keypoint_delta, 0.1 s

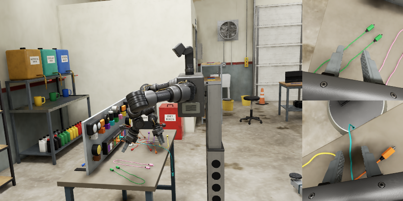R 53 713 2063, 31 94 -15, -45 0 -89, 33. L -205 600 1637, -50 87 8, 15 0 99, 33. Base. Camera 1584, -1 17 98, 100 5 0

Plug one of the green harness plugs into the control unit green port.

R501502501499500495502500504 L501500500499500500499500500 B500500500
